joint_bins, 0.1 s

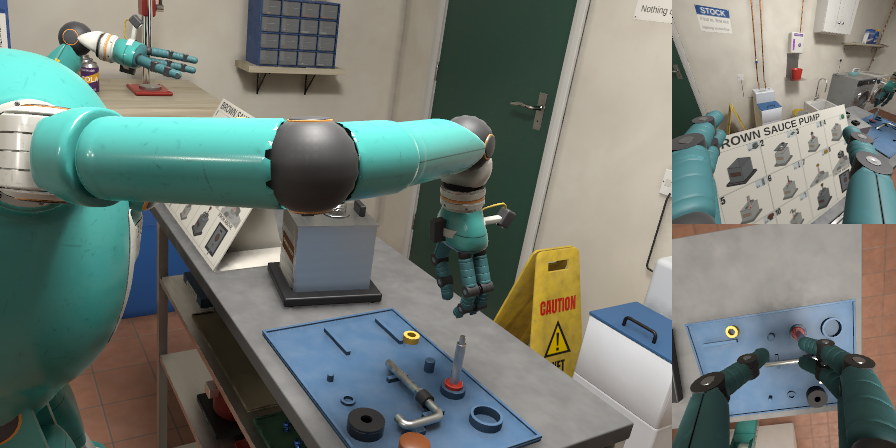R joints 92 70 -79 82 -84 80 -58, 560 -330 149, 14 0 -99, -1 -100 0, 32, tips 0 -25 146, 12 24 147, -12 23 146. L joints -9 46 73 134 -75 73 -102, 302 429 350, 90 -39 -17, -40 -92 -1, 126, tips 0 75 145, 12 -74 147, -12 -74 147. Torso joints 482. Base. Camera 36 -1004 559, 40 85 -35, 92 -39 10

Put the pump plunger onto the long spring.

127 127 127 124 128 128 126 64 128 128 128 128 128 128 128 128 128 128 128 128 128 128 128 128 255 128 128 128 128 128 128 128 128 128 128 128 128 128
